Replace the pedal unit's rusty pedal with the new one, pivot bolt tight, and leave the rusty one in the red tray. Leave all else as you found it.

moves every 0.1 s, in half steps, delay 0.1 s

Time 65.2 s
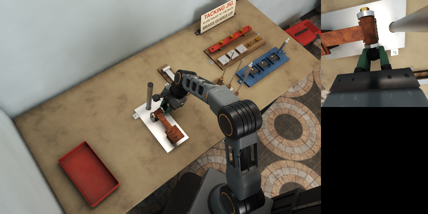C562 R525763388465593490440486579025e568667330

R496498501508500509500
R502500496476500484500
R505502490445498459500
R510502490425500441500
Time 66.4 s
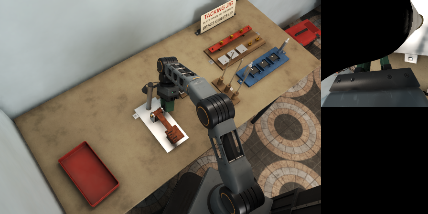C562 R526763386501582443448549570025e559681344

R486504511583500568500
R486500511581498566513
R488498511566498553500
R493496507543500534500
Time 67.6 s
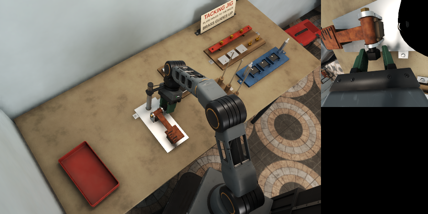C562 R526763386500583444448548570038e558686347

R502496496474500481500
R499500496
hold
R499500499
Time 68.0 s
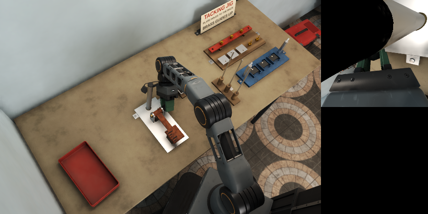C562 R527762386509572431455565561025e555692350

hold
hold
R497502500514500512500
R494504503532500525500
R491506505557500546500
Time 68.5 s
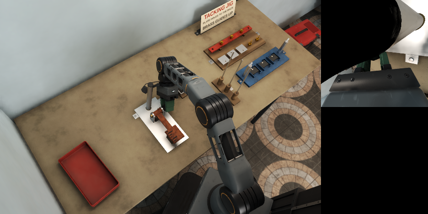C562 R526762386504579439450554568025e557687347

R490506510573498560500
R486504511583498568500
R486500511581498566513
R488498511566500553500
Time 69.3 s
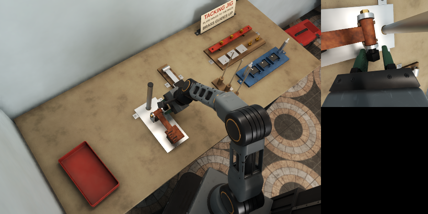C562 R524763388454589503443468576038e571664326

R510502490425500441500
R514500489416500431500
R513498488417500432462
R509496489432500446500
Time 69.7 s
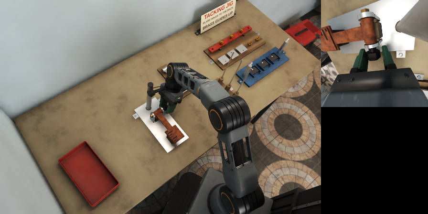C562 R526763387491589455443533576038e563675339

R504496493456500465500
R500498497490498493500
R496504501522498518500
R494504505552500544500
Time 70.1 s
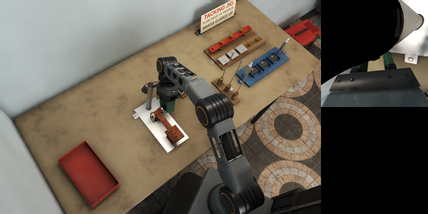C562 R526763386506577436451558565038e556690349

R491504511573500560500
R490500512584500566500
R488498514584500566510
R491494511566500553500
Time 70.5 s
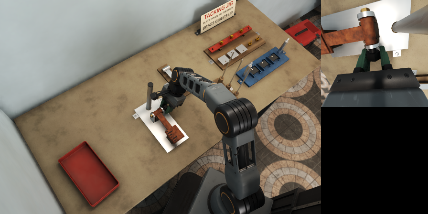C562 R525764388470594483440495580027e565671334

R494492508544500532500
R499498501510500507500
R503502497478500482500
R503504492445498459500
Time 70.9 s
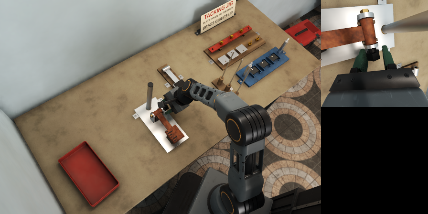C562 R524763388454589504443468576038e571664326

R509502489425500441500
R514502489416500431500
R514498489417500432462
R507496490432500446500
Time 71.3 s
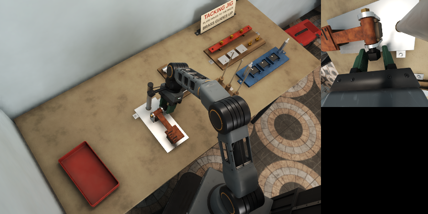C562 R526763387491589455443532576038e563675339

R503496492454500463500
R500498494489500491500
R499502501521500519500
R493504507552500544500
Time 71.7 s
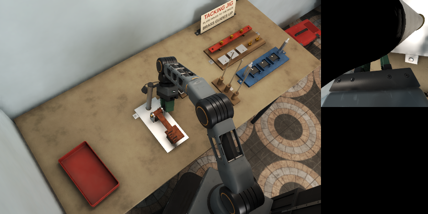C562 R526762386506577437452558566025e556689349

R491506511573500560500
R487504512583500568500
R487500512581498566513
R490498510566498553500
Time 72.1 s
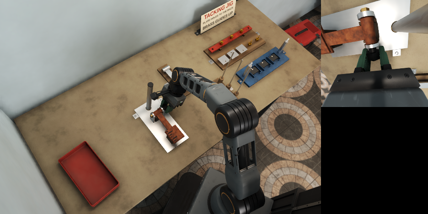C562 R525763388470594484440495580025e565671334

R494496508543500534500
R497498503507500507500
R500500497476500484500
R505504490445498459500
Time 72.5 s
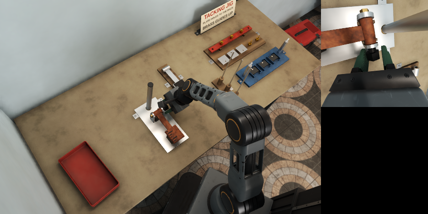C562 R524763389454589503443468576038e571664326

R509502489425498441500
R513500490416500431500
R514498489417500432462
R510496490432500446500
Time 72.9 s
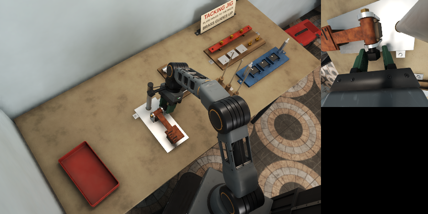C562 R526763387491589455443532576038e563675339

R504496493454500463500
R499498496489500491500
R494504500521498519500
R491506505552500544500
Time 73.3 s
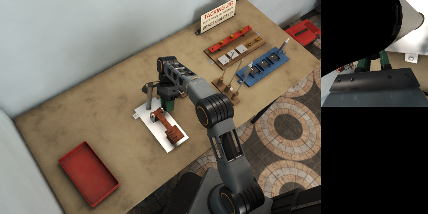C562 R527762386506577436452558566025e556690349

R488506508573500560500
R486506511584500569500
R486502511581498566513
R487500510566500553500
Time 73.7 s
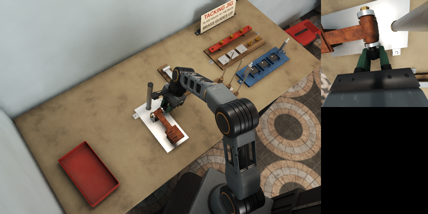C562 R525763388470594484440495580025e566671334

R491498505543500534500
R496500501508500506500
R503500497476498484500
R504504493446498460500
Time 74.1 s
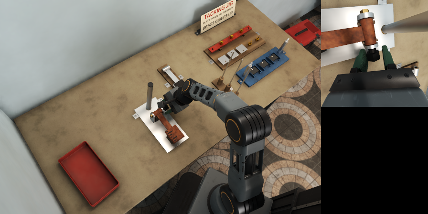C562 R524763389455589504443468576038e571664325

R510504490425500441500
R514500489416502431500
R513496488417500432462
R509494489432500446500
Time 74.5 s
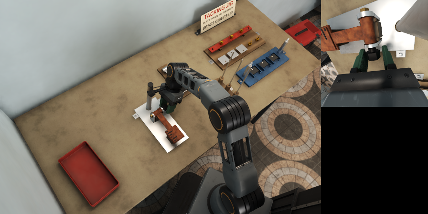C562 R526763387496586449445541573038e560681343

R504496493454500463500
R500500497487500493500
R496504501521498519500
R494504505554500543500
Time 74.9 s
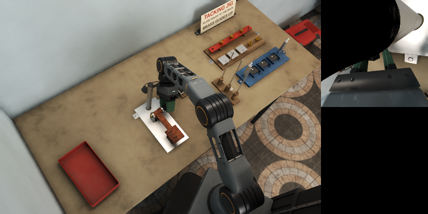C562 R526763386506577436451558565034e556690349

R490504510576500560500
R487502512584500569500
R485498514581500566513
R491494511565500552500
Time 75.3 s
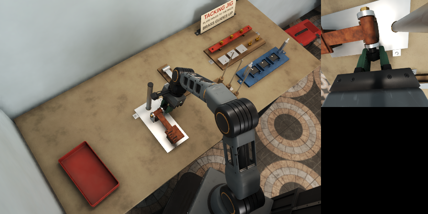C562 R525764388470594483440495580025e566671334

R494494508543500534500
R499496501510500507500
R503502497478500482500
R504504493445498459500
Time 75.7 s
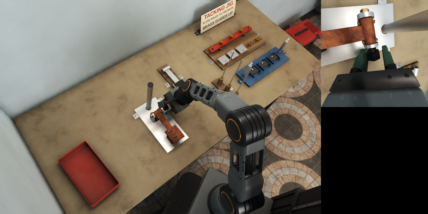C562 R524763389455589504443468576038e571664326

R509502489425500441500
R513500488416500431500
R513498488417500432462
R509496492432500446500
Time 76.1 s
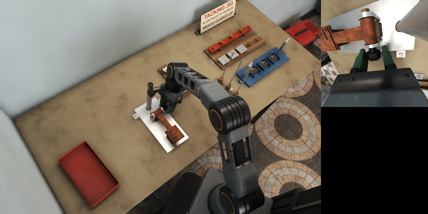C562 R526763387491589455443532576038e563675339

R506496495453500462500
R502498493474500481500
R499500496
hold
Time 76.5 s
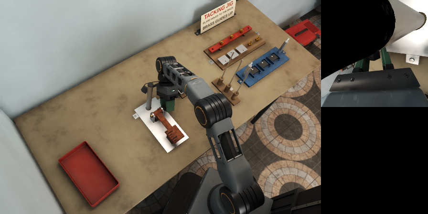C562 R527762386509572431454565561027e556692350

hold
hold
hold
R499502501514500512500
R496504504532500525500
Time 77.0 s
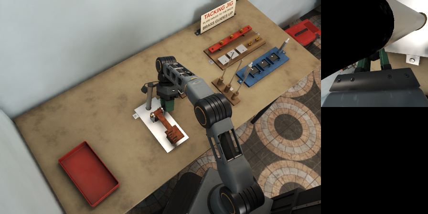C562 R527762386509572432454564562025e556692350

R493506507555500544500
R490506510575500559500
R487504512583500568500
R487500512581498566513
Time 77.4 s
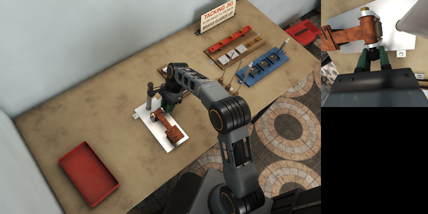C562 R525763387481593470441514579025e563675339

R490498510565498552500
R493498507543500534500
R497500503507500507500
R501500499476500484500
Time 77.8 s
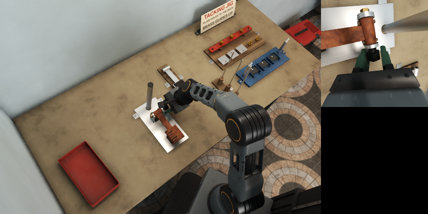C562 R524763389452587507444463574035e571664326

R504502493445498459500
R510502488425498441500
R514500489416500431500
R514498489417500432462
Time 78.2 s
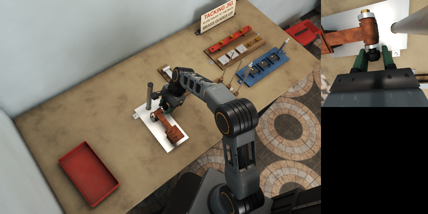C562 R525763387480593469440513579038e566671334

R509496492432500446500
R504496493454500463500
R502498496489500491500
R496504498522498518500
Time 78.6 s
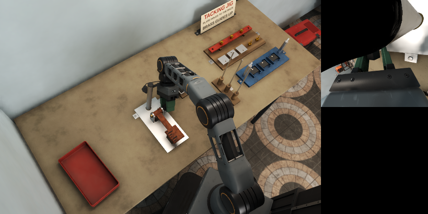C562 R527762386508574434453561563029e556689349

R491504505554500543500
R488504511572500559500
R487502512583500568500
R485500514583498568513
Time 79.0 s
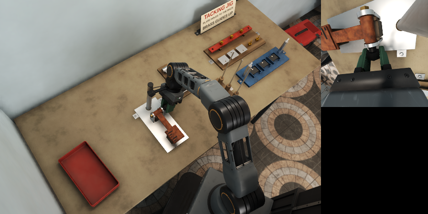C562 R526763387481593469441515579025e562676339

R488496511566500553500
R493496507543500534500
R499498501508500506500
R504500496476498484500
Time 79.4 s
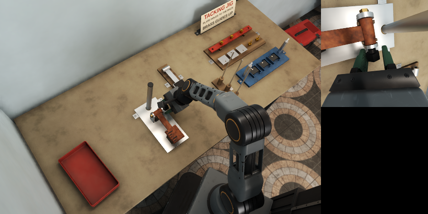C562 R524763389452588507444463574038e571664326

R504504493445498459500
R510504490425500441500
R514500489416502431500
R513496488417500432462
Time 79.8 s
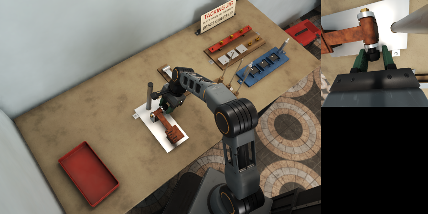C562 R525763387480593469440513579038e566671334

R507496490432500446500
R504498493454500463500
R500498494489500491500
R497502500521498519500
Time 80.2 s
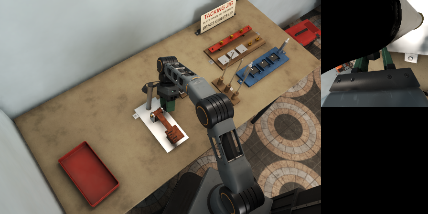C562 R527762386508574434453562563031e556690349

R491504505554500546500
R488504511573500560500
R487502512583500568500
R485498514581500566513
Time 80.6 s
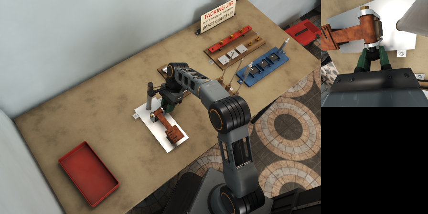C562 R526763387481593468440515579025e562676339

R488496511566500553500
R493496507544500535500
R496498501510500507500
R499500496478500482500
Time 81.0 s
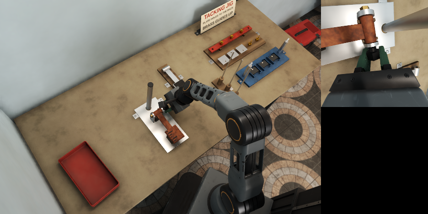C562 R524763389452587507444463574029e571664326

R503504492445500459500
R510502490425500441500
R514500489416500431500
R514496489417500432462
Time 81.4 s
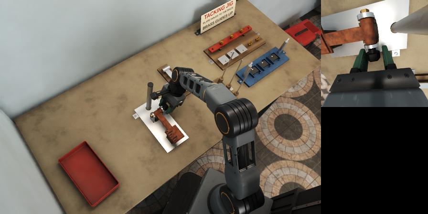C562 R525763387480593470440513579038e566671334

R510496490431500447500
R504496493453500465500
R500498497487500493500
R494502500522500518500
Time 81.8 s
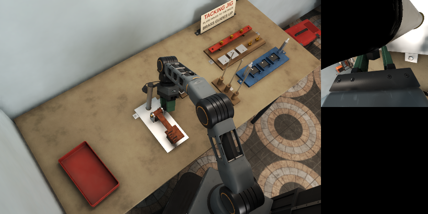C562 R527762386508574433453562563031e556690349

R493504504555500544500
R490506510573500560500
R487504512583500568500
R486500511581498566513
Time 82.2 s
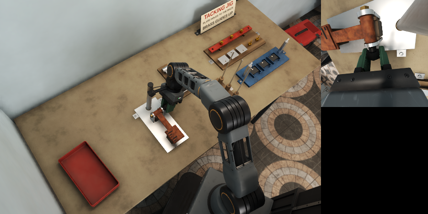C562 R526763388475594476440505580025e566671334

R488498511566500553500
R493498507543500534500
R496500501510500507500
R499502496478500482500
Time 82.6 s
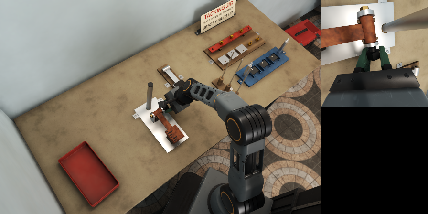C562 R524763389452588507444464574031e571664326

R503502492446498460500
R510502490425500441500
R514500489416500431500
R514498489417500432462
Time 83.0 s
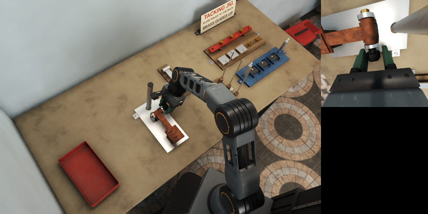C562 R525763387480593469440513579038e566671334

R510496490432500446500
R504496493453500465500
R500498497487500493500
R494502500521500519500
